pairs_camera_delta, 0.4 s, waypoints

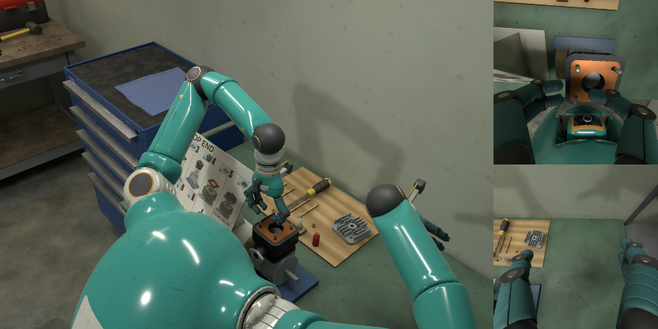R 366 135 1010, 49 28 83, 71 42 -56, 126, tips 0 -75 146, 12 74 147, -12 74 147. L 53 132 1158, 1 81 59, 66 44 -62, 33, tips 0 26 130, 12 -25 131, -12 -25 131. Base. Camera 1017, 0 -80 -60

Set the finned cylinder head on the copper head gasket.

R: position x=+0 y=+0 z=+0 rotation rx=+0.0 ry=-0.1 rz=+0.1 thumb thumb_x=+0 thumb_y=+0 thumb_z=+0 index index_x=+0 index_y=+0 index_z=+0 middle middle_x=+0 middle_y=+0 middle_z=+0 | L: position x=+49 y=-65 z=-13 rotation rx=+1.1 ry=+12.3 rz=+7.4 grip=+67 thumb thumb_x=+0 thumb_y=+36 thumb_z=+16 index index_x=+0 index_y=-33 index_z=+16 middle middle_x=+0 middle_y=-33 middle_z=+16 | base forward=+0 left=+0 turn_left=+0.0
